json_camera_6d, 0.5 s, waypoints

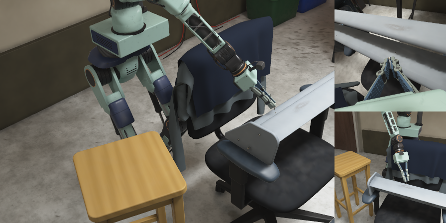R 396 -35 1652, 69 63 35, -16 61 -78, 7. Camera 1757, -8 -80 -59
{"arm": {"position": [0.396, -0.035, 1.652], "rotation": [0.706, -0.478, -0.522, -0.164, 0.607, -0.777], "gripper": 0.007}}

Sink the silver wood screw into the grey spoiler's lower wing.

{"arm": {"position": [0.397, -0.031, 1.657], "rotation": [0.706, -0.478, -0.522, -0.164, 0.608, -0.777], "gripper": 0.000}}
